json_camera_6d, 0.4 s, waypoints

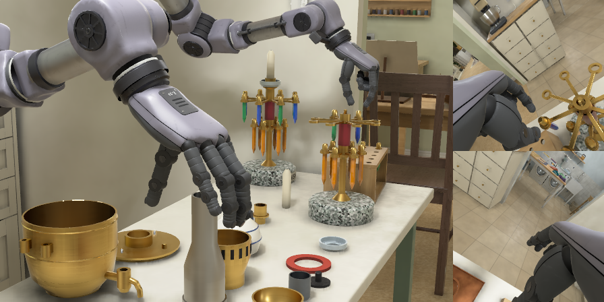R -35 60 804, -1 98 22, 88 11 -45, 96, tips 15 -12 123, 26 105 124, 5 106 125, -16 106 122, -40 102 103. L 312 -119 1651, -1 97 22, -91 -10 39, 12, tips 14 -28 124, 22 -66 126, 5 -44 72, -11 -40 64, -27 -38 58. Base. Camera 506, 1 -98 -22
{"right": {"position": [-0.035, 0.060, 0.804], "rotation": [0.466, -0.190, 0.864, 0.885, 0.108, -0.453], "gripper": 0.096, "thumb": [0.015, -0.012, 0.123], "index": [0.026, 0.105, 0.124], "middle": [0.005, 0.106, 0.125], "ring": [-0.016, 0.106, 0.122], "little": [-0.040, 0.102, 0.103]}, "left": {"position": [0.312, -0.119, 1.651], "rotation": [-0.404, 0.203, -0.892, -0.915, -0.097, 0.392], "gripper": 0.012, "thumb": [0.014, -0.028, 0.124], "index": [0.022, -0.066, 0.126], "middle": [0.005, -0.044, 0.072], "ring": [-0.011, -0.040, 0.064], "little": [-0.027, -0.038, 0.058]}, "base": [0.000, 0.000, 0.000]}

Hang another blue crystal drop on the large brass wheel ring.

{"right": {"position": [-0.035, 0.061, 0.804], "rotation": [0.466, -0.190, 0.864, 0.885, 0.108, -0.453], "gripper": 0.096, "thumb": [0.015, -0.012, 0.123], "index": [0.026, 0.105, 0.124], "middle": [0.005, 0.106, 0.125], "ring": [-0.016, 0.106, 0.122], "little": [-0.040, 0.102, 0.103]}, "left": {"position": [0.287, -0.036, 1.786], "rotation": [0.056, 0.224, -0.973, -0.998, 0.005, -0.057], "gripper": 0.012, "thumb": [0.015, -0.027, 0.124], "index": [0.022, -0.066, 0.125], "middle": [0.005, -0.044, 0.074], "ring": [-0.011, -0.040, 0.066], "little": [-0.027, -0.038, 0.059]}, "base": [0.000, 0.000, 0.000]}
